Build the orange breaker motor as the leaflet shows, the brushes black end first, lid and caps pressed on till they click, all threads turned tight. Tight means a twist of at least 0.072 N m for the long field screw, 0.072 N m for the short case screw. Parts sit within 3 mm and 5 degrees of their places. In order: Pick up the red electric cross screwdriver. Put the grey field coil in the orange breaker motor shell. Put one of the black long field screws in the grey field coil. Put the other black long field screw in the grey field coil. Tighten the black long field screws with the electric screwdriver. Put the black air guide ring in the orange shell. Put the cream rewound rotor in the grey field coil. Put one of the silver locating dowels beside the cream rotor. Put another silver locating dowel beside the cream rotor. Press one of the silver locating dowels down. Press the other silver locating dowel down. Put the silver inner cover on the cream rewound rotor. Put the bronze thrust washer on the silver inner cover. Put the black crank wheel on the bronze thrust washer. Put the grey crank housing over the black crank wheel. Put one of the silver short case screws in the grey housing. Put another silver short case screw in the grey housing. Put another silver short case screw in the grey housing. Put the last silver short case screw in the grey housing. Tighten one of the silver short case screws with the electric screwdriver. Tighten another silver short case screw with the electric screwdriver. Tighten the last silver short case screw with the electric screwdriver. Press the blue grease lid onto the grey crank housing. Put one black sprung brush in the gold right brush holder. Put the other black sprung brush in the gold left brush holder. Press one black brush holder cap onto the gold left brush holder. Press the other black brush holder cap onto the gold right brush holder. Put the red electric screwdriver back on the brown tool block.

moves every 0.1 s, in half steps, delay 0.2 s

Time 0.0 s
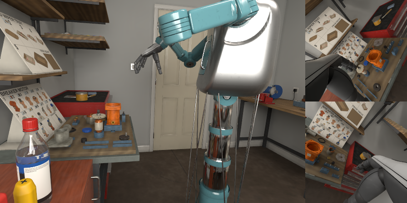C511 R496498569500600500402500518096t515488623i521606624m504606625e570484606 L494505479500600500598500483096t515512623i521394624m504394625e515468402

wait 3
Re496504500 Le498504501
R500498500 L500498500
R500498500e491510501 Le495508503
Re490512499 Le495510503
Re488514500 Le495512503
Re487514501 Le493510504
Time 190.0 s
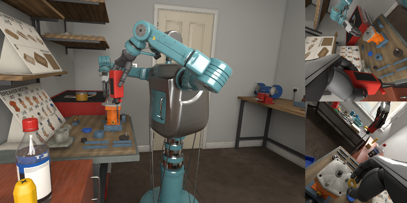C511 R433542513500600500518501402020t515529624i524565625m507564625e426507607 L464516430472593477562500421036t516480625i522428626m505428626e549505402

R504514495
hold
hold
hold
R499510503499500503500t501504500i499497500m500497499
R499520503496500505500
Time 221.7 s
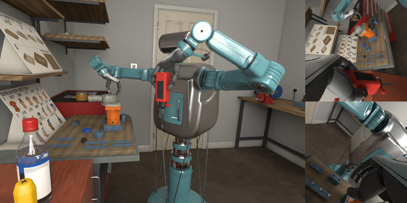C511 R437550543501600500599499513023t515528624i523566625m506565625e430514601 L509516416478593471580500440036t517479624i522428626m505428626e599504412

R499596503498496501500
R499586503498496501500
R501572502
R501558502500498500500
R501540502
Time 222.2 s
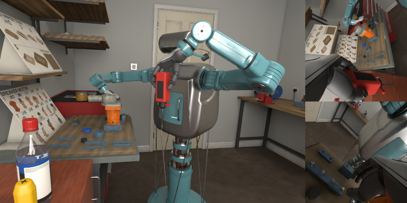C511 R437574543500600500599500517024t515527624i523566625m506566625e431522602 L509516416478593471580500440036t517479624i522428626m505428626e599504412

hold
hold
hold
hold
hold
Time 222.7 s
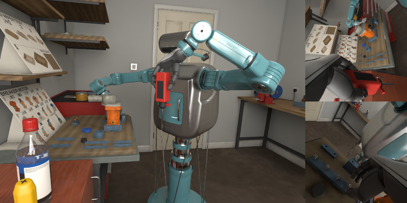C511 R437580544500600500598500517024t515527624i523566625m506566625e431524602 L509516416478593471580500440036t517479624i522428626m505428626e599504412

hold
hold
R500508500
R500518500
R500520500
R502516499
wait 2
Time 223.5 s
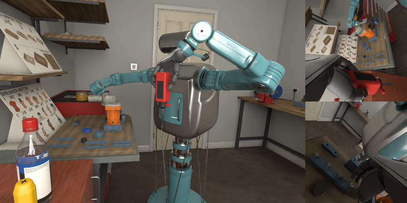C511 R437583543500600500598500517024t515527624i523566625m506566625e431525602 L509516416478593471580500440036t517479624i522428626m505428626e599504412

hold
Rt500506500i500495500m500495500
hold
Ri500495500m500494500
Rt500505500i500495500m500494500
Rt500504500i500495500m500494500
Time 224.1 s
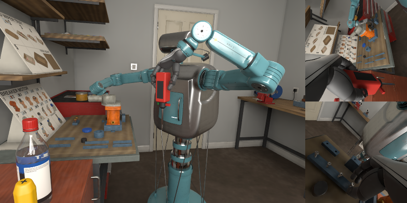C511 R437583543500600500598500517015t515532625i523562626m506562626e431525602 L509516416478593471580500440036t517479624i522428626m505428626e599504412

Rt500504500i500494500m500494500
Rt500505500i500494500m500494500
Rt500505500i500494500m500494500
Rt500502500m500498500
Rt500503499i500498499m500499499
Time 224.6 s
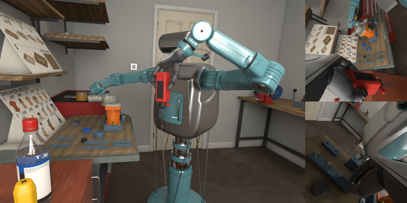C511 R437583543500600500598500517002t515537625i524555626m506554626e431525602 L509516416478593471580500440036t517479624i522428626m505428626e599504412

Rt500504498
Lt501473492
Rm500499499
hold
hold
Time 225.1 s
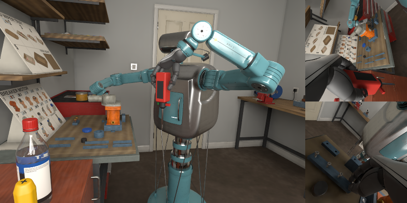C511 R437583543500600500598500517001t515538624i524554626m506553626e431525602 L509516416478593471580500440036t516479624i522428626m505428626e599504412

hold
R500492500
R500482500
R501476502
R500472500
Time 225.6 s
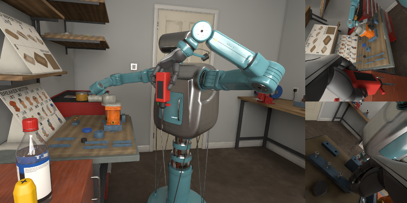C511 R437582543500600500598500517000t515538624i524554626m506553625e431525602 L509516416478593471580500440036t516479624i522428626m505428626e599504412

R504454491t501502500i499498499e496480498
R507432481e493474488
R511416477e491472482
R510406475
R512402474
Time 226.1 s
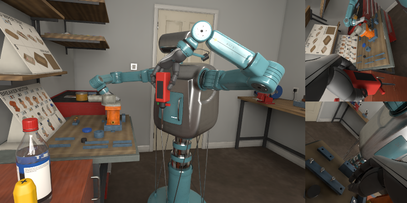C511 R438569541500600500598500517001t515538625i524554625m506553625e430520600 L509516416478593471580500440036t516479624i522428626m505428626e599504412

R511402472
R512404469
R516410462e490462454
R525434442
R533460423
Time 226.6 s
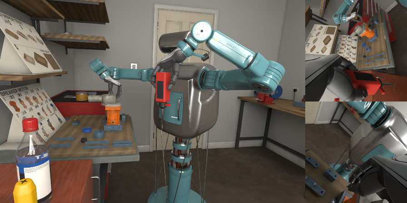C511 R441543533500600500598500517001t516538625i524554625m506553625e427511590 L509516416478593471580500440036t516479624i522428626m505428626e599504412

R535482412
R535496412
R533502421e504492427
R528508435e506492442
R517520459
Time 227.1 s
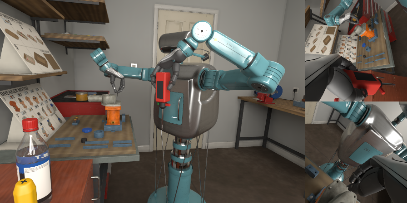C511 R450536512500600501598500518001t516538625i524554625m506553625e426508568 L509516416478593471580500440036t516479624i522428626m505428626e599504412

R507532481
R502524496
R500510500
hold
hold
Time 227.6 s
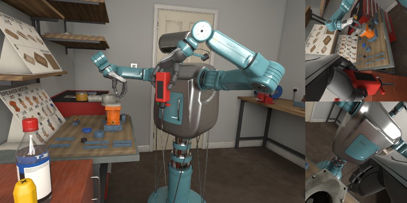C511 R453541505500600501598500517001t516538625i524554625m506553625e427509564 L509516416478593471580500440036t516479624i522428626m505428626e599504412

R498506501
R496512500
R497516499
R500516500
R500514500
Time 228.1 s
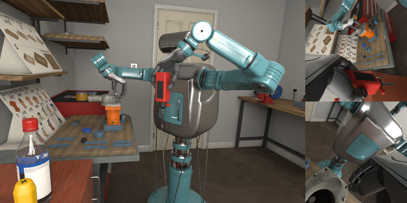C511 R452543504500600500598500517001t516538625i524554625m506553625e427510564 L509516416478593471580500440036t516479624i522428626m505428626e599504412

R500512500
R500508500
hold
hold
hold
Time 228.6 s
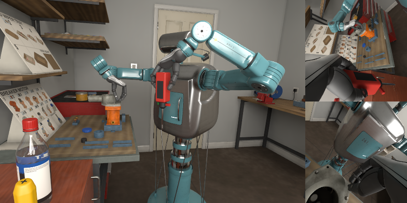C511 R452546504500600500598500517001t516538625i524554625m506553625e427512564 L509516416478593471580500440036t516479624i522428626m505428626e599504412

R501506502
R501510502
R501510502
R500508500
R500506500
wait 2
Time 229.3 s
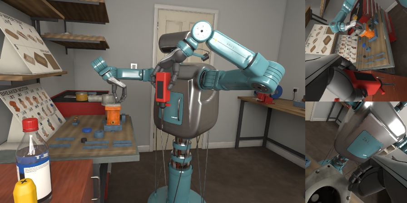C511 R453548504500600500598500517001t516538625i524554625m506553625e427513565 L509516416478593471580500440036t516479624i522428626m505428626e599504412

hold
Rt500502499i500499500m500501500
Rt499500500i500499500m500499500
Rt500499500i500501500m500501500
Rt500498500i500502500m500502500
Rt500497500i500503500m500503500
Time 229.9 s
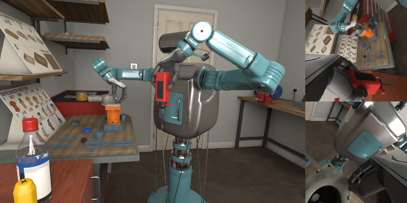C511 R453548504500600500598500517001t515538625i524555626m506554625e427513565 L509516416478593471580500440036t516479624i522428626m505428626e599504412

Rt500497500i500503500m500503500
Rt500494500i500507500m500508500
hold
Lt503473492i498519495
hold
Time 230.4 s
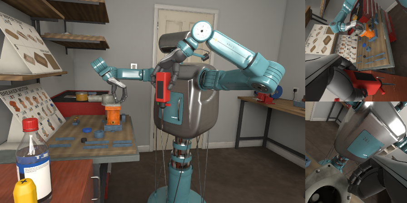C511 R453548504500600500598500517012t515533625i524560626m506560625e427513565 L509516416478593471580500440036t516479624i522428626m505428626e599504412

hold
hold
R500490500
R500470500
R500466500
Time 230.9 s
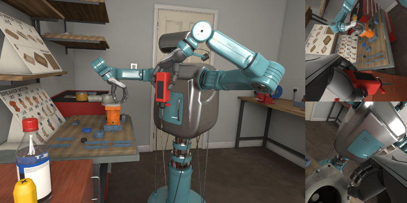C511 R453548504500600500598500517018t515530625i524563626m506563625e427513564 L509516416478593471580500440036t517479624i521428626m505428626e599504412

hold
hold
hold
R501500502
R499494503t500498500i500502500m500502500 Lt501473492
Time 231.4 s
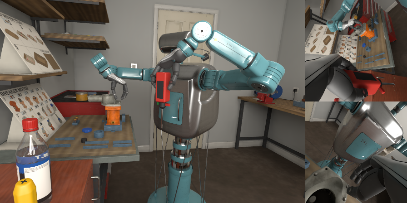C511 R452543504500600500598500517018t515530625i524563626m506563625e427511564 L509516416478593471580500440036t517479624i521428626m505428626e599504412

R496468512t500497500i500503500m500503500e500478507
R491444524e500468514
R481450554e496478547
R472472581e495492571
R467490595e497504586
R466502597e503508592
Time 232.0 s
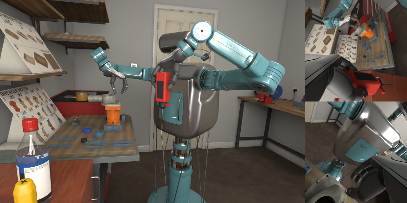C511 R450534513500600500598500517023t515528625i524566626m507566625e426506573 L509516416478593471580500440036t517479624i521428626m505428626e599505412

R468520593
R469538587
R474560575
R478576560
R483588545 Lt500474492i500519495
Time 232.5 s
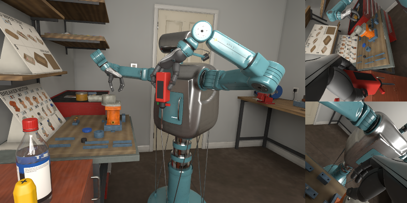C511 R441539537500600500598500517024t515527625i524566626m507566625e428511597 L509516416478593471580500440036t517479624i521428626m505428626e599504412

R487594536
R488594531
R489590528e512518528
R491582527e511512521
R493570523
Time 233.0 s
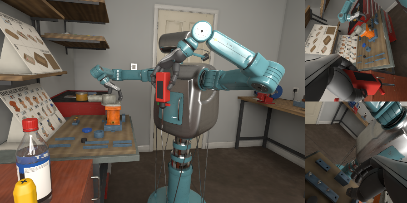C511 R437563548500600500598500517024t515527625i524566626m507566625e432519607 L509516416478593471580500440036t515479624i522428626m505428626e599505412

R494558518
R495546515
R496526509
hold
hold
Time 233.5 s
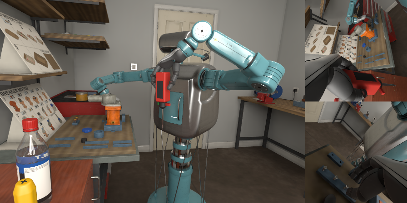C511 R435579553500600500598500517024t515527625i524566626m507566625e434522610 L509516416478593471580500440036t515479624i522428626m505428626e599504412

hold
R500508500
R500518500 Lt503474492m499508498
R502520499
R502514499
